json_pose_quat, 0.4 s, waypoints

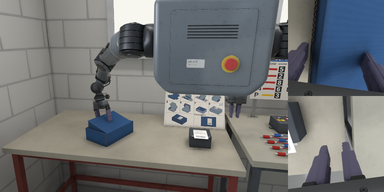R 443 -221 202, 1 0 -100, 6 -100 0, 23. L 506 547 105, -9 -20 -97, -40 -89 22, 90. Base. Camera -716 84 599, 95 16 -26, 17 -99 0
{"right": {"position": [0.443, -0.221, 0.202], "rotation": [0.000, 0.999, 0.032, 0.004], "gripper": 0.023}, "left": {"position": [0.506, 0.547, 0.105], "rotation": [0.110, 0.971, -0.211, -0.023], "gripper": 0.090}, "base": [0.000, 0.000, 0.000]}

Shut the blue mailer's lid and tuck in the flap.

{"right": {"position": [0.442, -0.221, 0.202], "rotation": [0.001, 0.999, 0.032, 0.003]}, "left": {"position": [0.508, 0.550, 0.102], "rotation": [-0.018, 0.976, -0.216, 0.003]}}
